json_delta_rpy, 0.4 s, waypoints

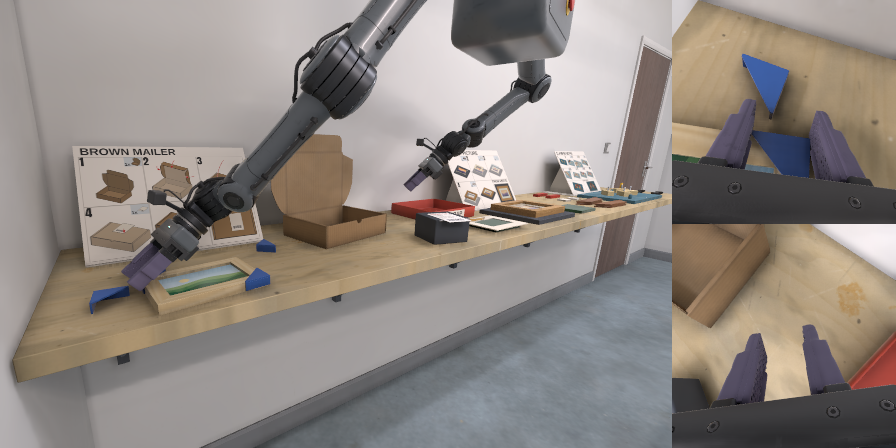R 341 -217 1040, 55 42 -72, 61 -79 0, 36. L 429 664 931, 13 76 -63, 99 -16 1, 52. Base. Camera -239 866 1179, 63 -74 -23, -76 -65 2

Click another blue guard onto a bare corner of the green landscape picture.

{"right": {"position": {"x": -0.2, "y": -1.1, "z": 0.2}}, "left": {"position": {"x": -0.9, "y": -1.0, "z": -4.9}, "rotation": {"roll": 0.1, "pitch": 0.1, "yaw": 0.0}, "grip": 0.42}}
